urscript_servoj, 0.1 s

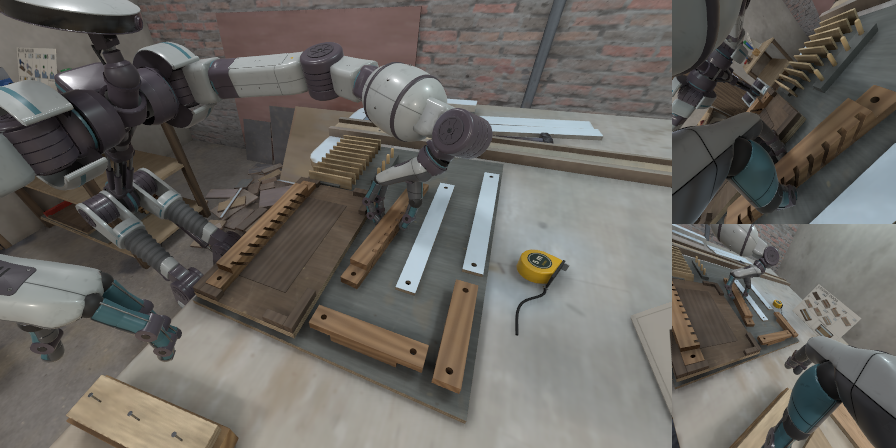R joints 129 85 -73 112 99 -70 -3, 655 -444 189, 1 0 -100, 86 51 0, 119, tips 21 -14 152, 30 130 154, 6 130 155. L joints 133 15 -103 48 130 -112 -155, 847 75 42, -3 -25 -97, 99 -12 1, 39, tips 22 -27 153, 30 -86 155, 6 -87 155. Torso joints 256. Base. Camera 1013 -480 525, -38 66 -65, 89 44 -8
servoj([2.2522, 1.4910, -1.2765, 1.9564, 1.7270, -1.2211, -0.0534]) # right
rq_move(0) # right
set_thumb([0.021, -0.014, 0.152]) # right
set_index([0.030, 0.130, 0.154]) # right
set_middle([0.006, 0.130, 0.155]) # right
servoj([2.3139, 0.2609, -1.8060, 0.8424, 2.2732, -1.9559, -2.7132]) # left
rq_move(172) # left
set_thumb([0.022, -0.027, 0.153]) # left
set_index([0.030, -0.086, 0.155]) # left
set_middle([0.006, -0.087, 0.155]) # left
set_torso([0.256])
set_base([0.000, 0.000, 0.0000])

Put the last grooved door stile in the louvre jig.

servoj([2.3138, 0.2603, -1.8060, 0.8410, 2.2730, -1.9561, -2.7140]) # left
rq_move(212) # left
set_thumb([0.023, -0.048, 0.148]) # left
set_index([0.030, -0.070, 0.151]) # left
set_middle([0.006, -0.080, 0.152]) # left
